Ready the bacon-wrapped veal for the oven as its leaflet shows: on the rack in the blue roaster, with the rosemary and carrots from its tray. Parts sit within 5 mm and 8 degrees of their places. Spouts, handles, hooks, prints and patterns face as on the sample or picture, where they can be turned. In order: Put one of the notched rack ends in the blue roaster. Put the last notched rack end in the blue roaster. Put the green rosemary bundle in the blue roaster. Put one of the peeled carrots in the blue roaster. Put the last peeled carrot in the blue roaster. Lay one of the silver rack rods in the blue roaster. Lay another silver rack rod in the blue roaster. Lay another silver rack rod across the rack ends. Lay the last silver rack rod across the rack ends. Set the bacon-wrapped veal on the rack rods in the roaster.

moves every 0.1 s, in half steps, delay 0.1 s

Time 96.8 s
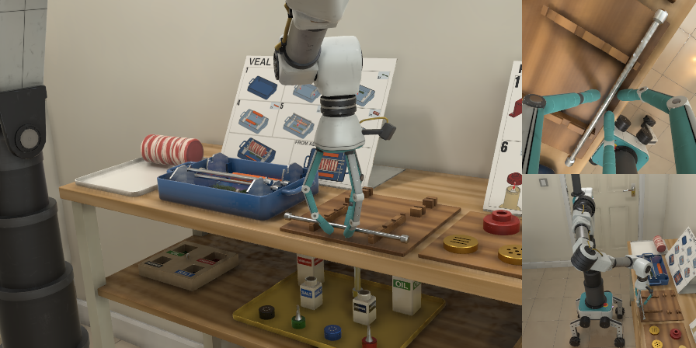C517 R528608522500600500439500421025t500481699i516509700m483510699e510489444

Rt500502499i497498499m502498499
Rt500506498i491495497m508496497
Rt500501500i497499499m502499500
Rt500504499i495497498m505497498
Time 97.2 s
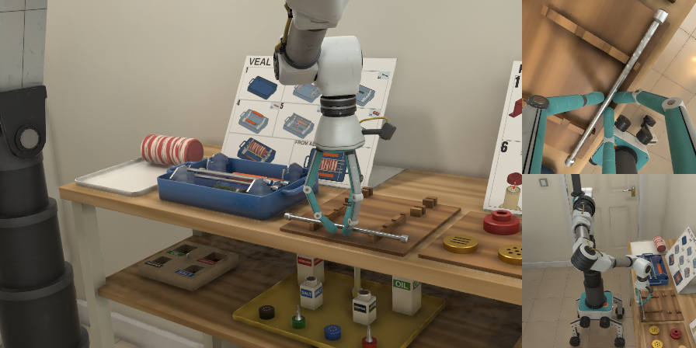C517 R528608522500600500439500421011t500487698i509505698m490506698e510489444

Rt500504499i496497499m504498499
Rm505497499
Rt500504499i497497499
Rt500505499i497497499m503497499
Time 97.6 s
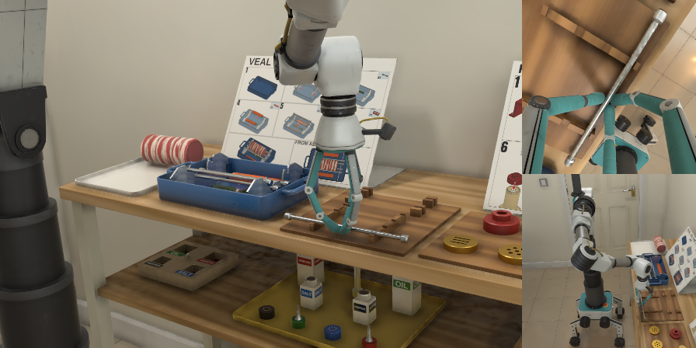C517 R528608522500600500439500421006t500487698i506505698m493505698e510489444

Ri496497499
Rm503497499
R497490501t500505499
R497482501
R497470501
R497456501t500506498i496496498m504497498
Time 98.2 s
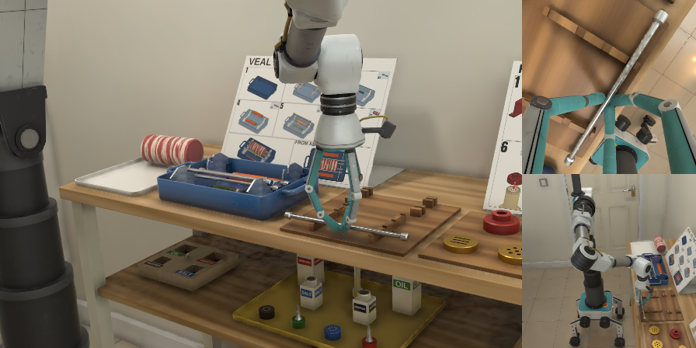C517 R528607522500600500439500421005t500488699i505505698m494505698e510489444

R494434508
R485418519
R472414548
R455424576e527488539
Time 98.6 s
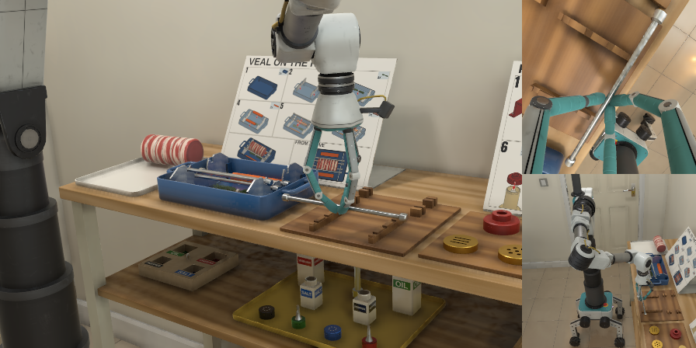C517 R527597524500600500439500421005t500488699i505505698m494505697e509488442

R442444603e542492570
R435466617e551498595
R431482624
R427492627
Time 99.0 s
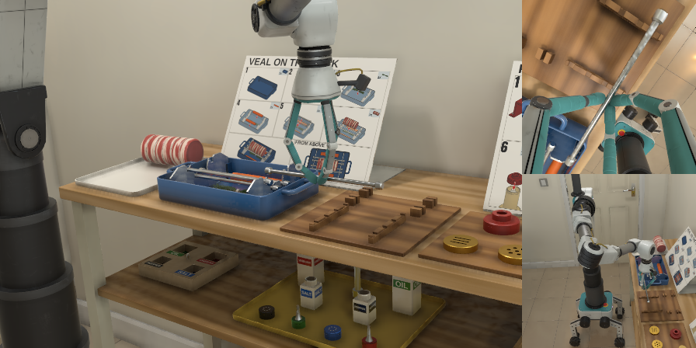C517 R519589539500600500439500421005t500488699i505505698m494505697e514486450

R427496627
R427496627
R427498627e529510636
R429496628e522506637
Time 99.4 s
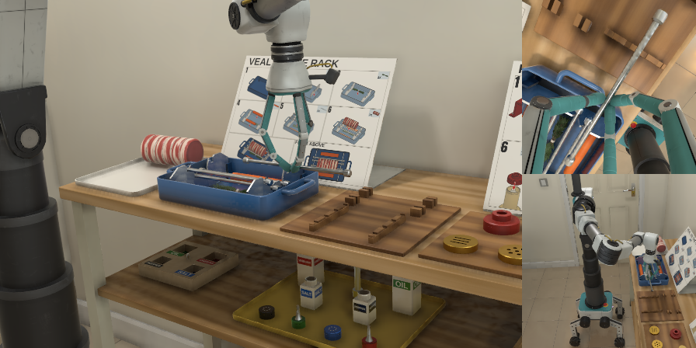C517 R508588559500600500439500421005t500488699i505505698m494505697e522488471

R429496628
R427496627
R428498625
R431500620
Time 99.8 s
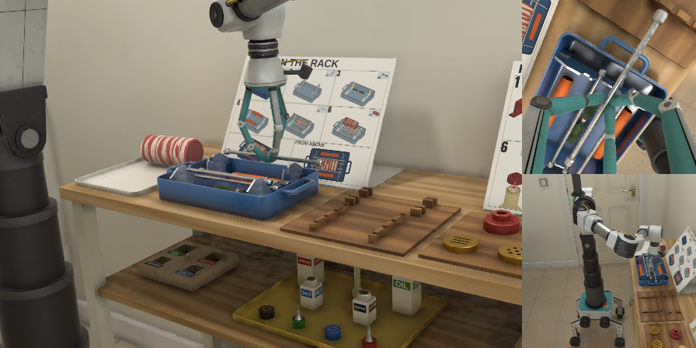C517 R497588580500600500439500421005t500488699i505505698m494505697e525489494

R440504608
R446510592
R461516565
R473518542
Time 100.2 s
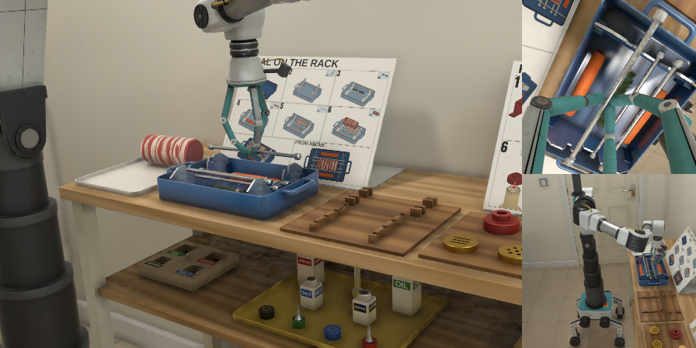C517 R488590596500600499439499421005t500488699i505505698m494505697e523492514

R486514522
hold
hold
hold
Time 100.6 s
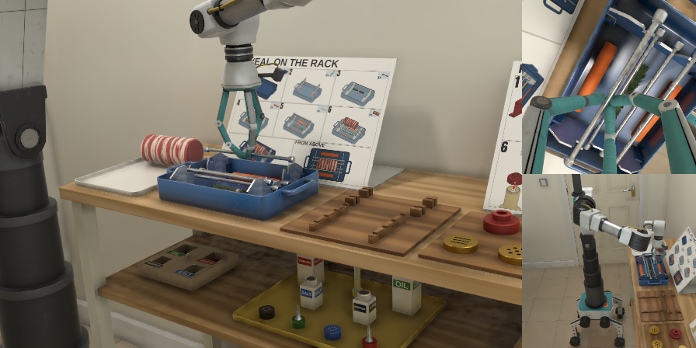C517 R486592600500600500439500421005t500488699i505505698m494505697e521494520

R496498498
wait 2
R496506498502500501500e501496498
R496516498e501504494
R498524499
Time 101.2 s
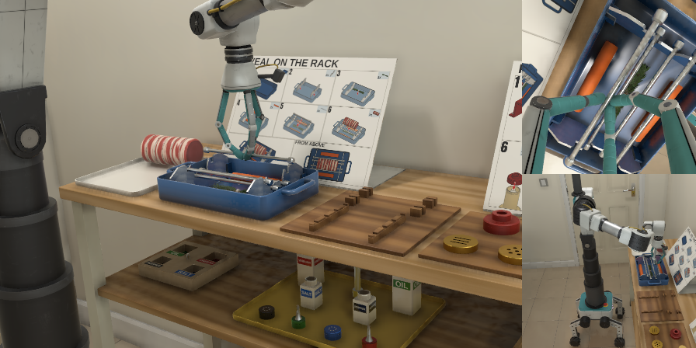C517 R486593600500600500439500421005t500488699i505505698m494505697e521494519

R498526499502500501500
R498524499
R498518499
R498510499
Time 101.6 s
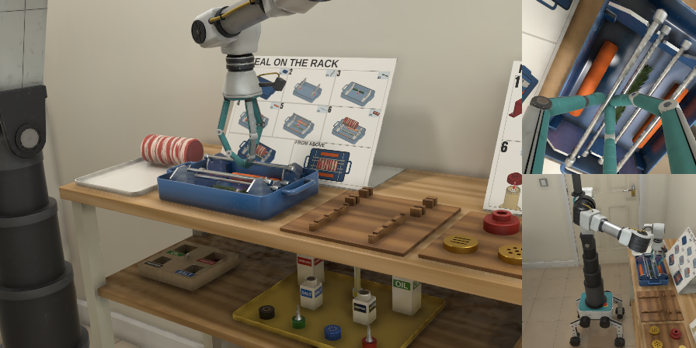C517 R486597600499600501439500421005t500488699i505505698m494505697e521496519

hold
R496500500
hold
hold
hold
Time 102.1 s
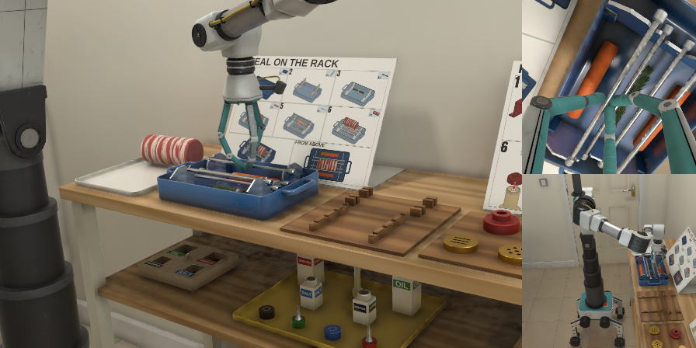C517 R486599600499600501439500421005t500488699i505505698m494505697e521497519

R497498501m503497499
Rt500502499i500498499m500499500
Rt500496500i507502501m493502501
Rt500492501i512505502m489505502
Rt500492501i512505502m489505502
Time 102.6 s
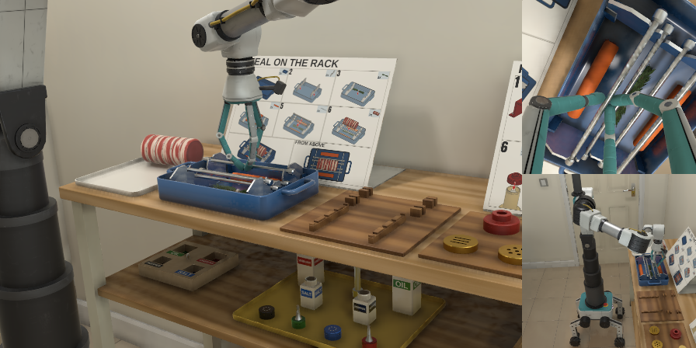C517 R486599600499600501439500421012t500485699i509506698m490506698e521497519

Rt500496501i506503501m494503501
Rt500499500m498501500
hold
R498494499
R498480499
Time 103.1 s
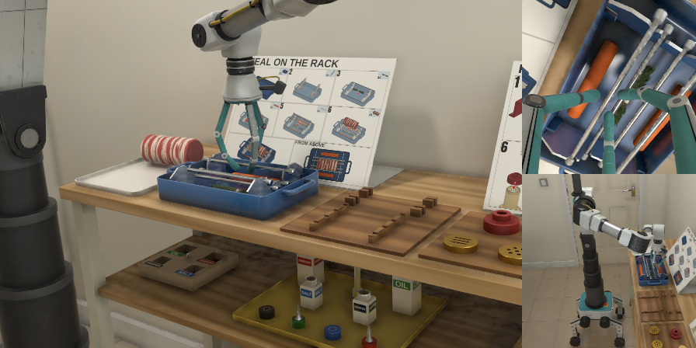C517 R486599600499600501439500421028t500480699i518510700m482510700e521497519

R496462500t500497500i502502500m498501500
R487440511t500492500i507504500m493504500
R474426527t500487500i512507500m489507500
R452432556498498499500t500484500i514508500m486508500
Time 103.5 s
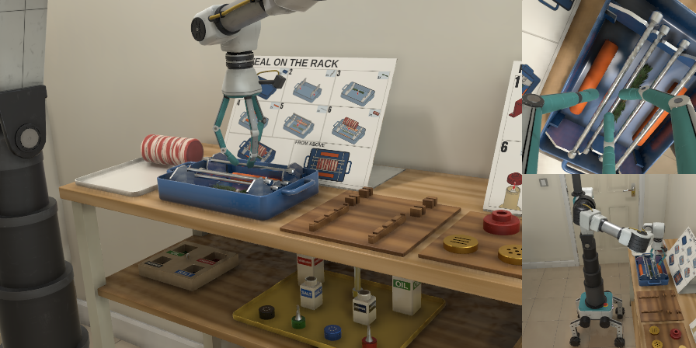C517 R486594600499600502439501421035t500476699i520512700m479512700e521495519

R430450580t500484500i515509500m485508500e471480591
R416472598498496499500t500484500i515508500m485508500e457492613
R408486607t500484500i515508500m485509500e447500619
R406494608500496500500t500484500i515508500m485509500e438508619
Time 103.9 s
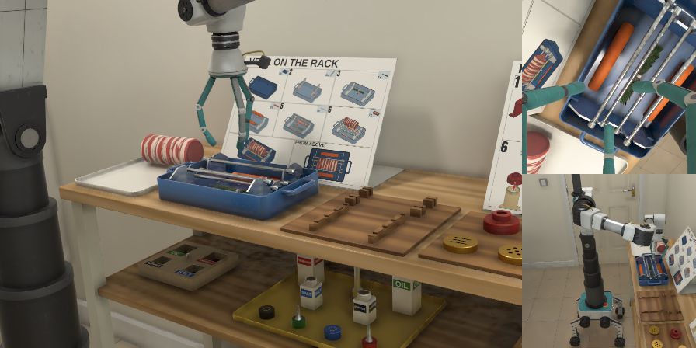C517 R475585613499600501440500420084t500451700i542524700m458524700e515492536

R406496608t500485500i513508500m487508500e431512615
R406498608500496500500e423512613
R405498610e416512609
R405498610501496498500e408512607
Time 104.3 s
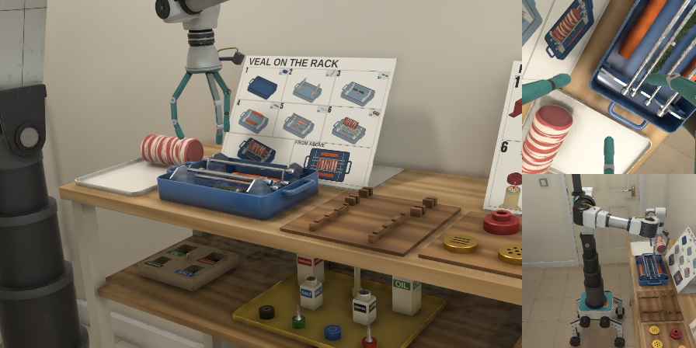C517 R463585628499600500441499419118t500434700i556532700m444533700e507493550

R406498608e402512602
R408500605501496498500e397510595
R409502601e392512587
R418508594e393514577
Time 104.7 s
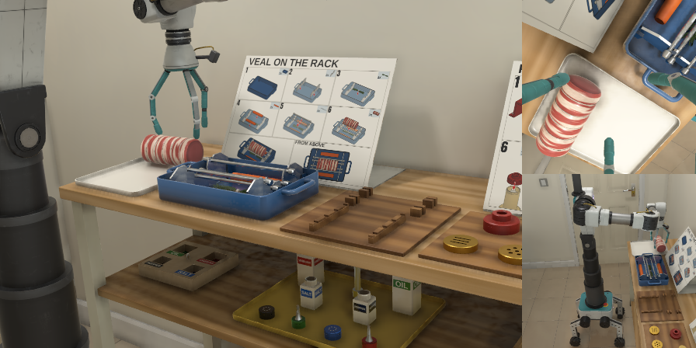C517 R448585645500600499443499418119t500434700i557533700m443533700e492494567

R426516583503498499500
R445522561503498499500
R463524539
R480518521
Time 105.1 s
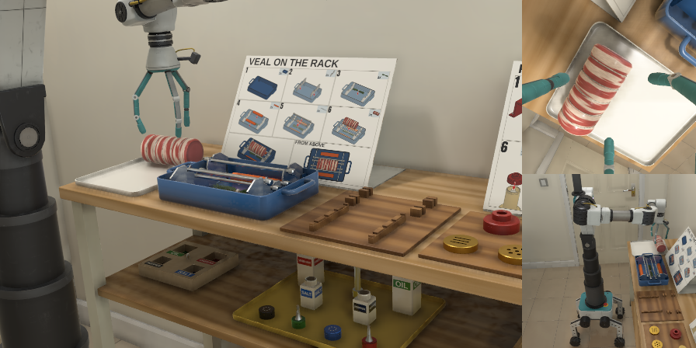C517 R436588659500600499444499417119t500434700i557533700m443533700e475497578

hold
hold
hold
hold
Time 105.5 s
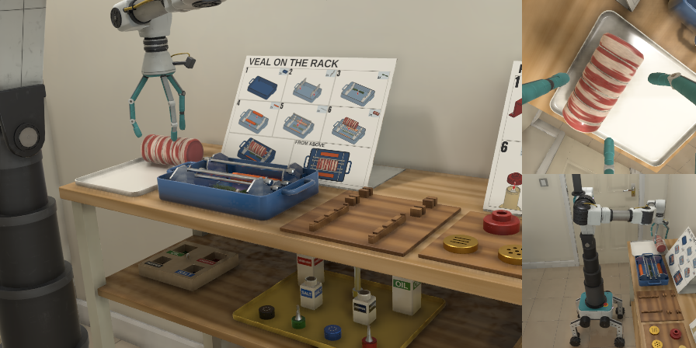C517 R434590662500600500444500417119t500434700i557533700m443533700e472499580

R503510499
R502522501500502500500
R502538501
R499544502
R498548499
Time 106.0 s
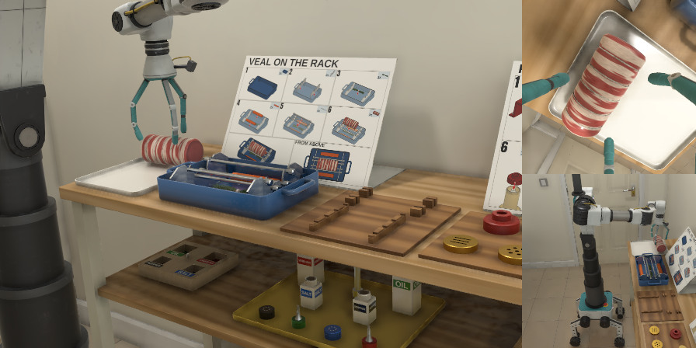C517 R435593662500600500443500418119t500434700i557533700m443533700e471500580

R498548499
R498542499
R498536499
hold
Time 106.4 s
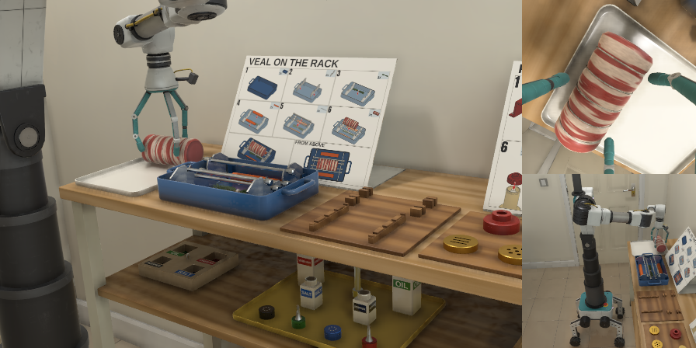C517 R435601662500600500443500418119t500434700i557533700m443533700e469505580

hold
R498502499
hold
hold
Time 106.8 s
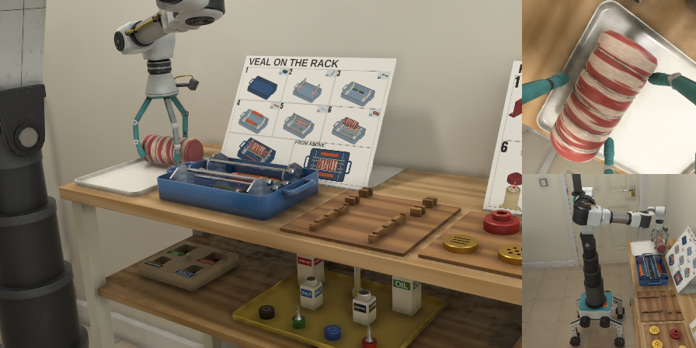C517 R435604662500600500443500418119t500434700i557533700m443533700e468507579

hold
Rt500505500i497498500m504498500
hold
Rt500505500m504498500
Rt500504500i497498500m504498500
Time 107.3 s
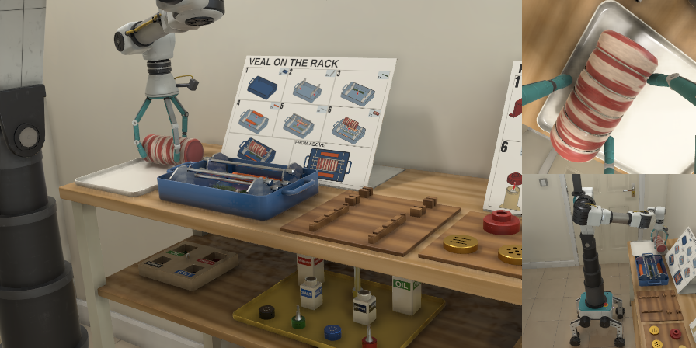C517 R435604662500600500443500418112t500438700i555531700m446531700e468507579

Ri497498500m503498500
Rt500501500i500500499m500499500
Rt500505500i495497500m506496500
Rt500501500i499499500m501500500
Rt500505500i496498500m504498500
Rt500500499i496498500m499500500
Rt500499500
Rt500499500i496497500
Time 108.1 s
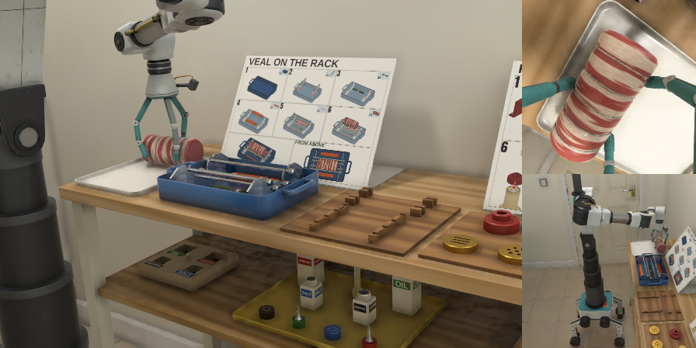C517 R435604662500600500443500418101t500443699i549529700m451529700e468507579

Ri496497500
Ri496497500
Ri496497500
Ri496497500
Rt500502500i499499500m501499500
Rt500510500i490494499m511494499
Rt500518499i481488497m521488498
Rt500522498i476484496m524486497
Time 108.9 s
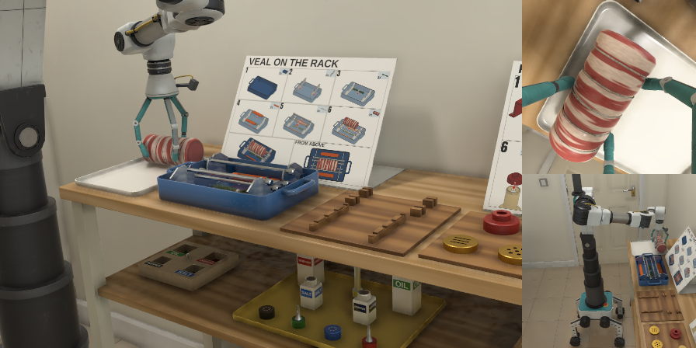C517 R435604662500600500443500418095t500443699i544527700m453527700e468507579

R496496498t500522498i482484497m516486498
R496488498t500529496i484481496m513484497
R498476499t500527497i486481496m510484497
R498462499t500525497i487480496m509483497e509472505
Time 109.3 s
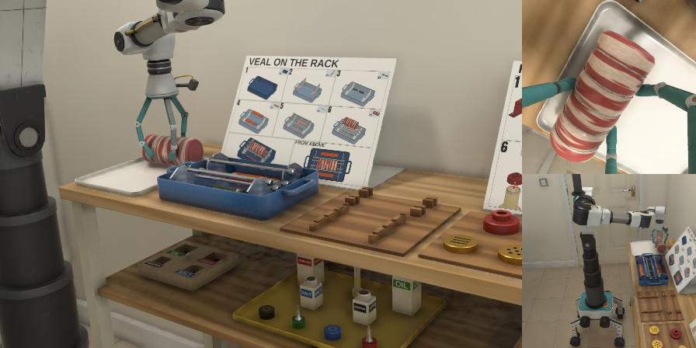C517 R435604662500600500443500418079t500446699i533524699m466524699e468507579

R501438498i488479496m509482497e516462504
R501416494e524452502
R511398476i490478496m509483497e547448489
R527394449500502500500e579444467
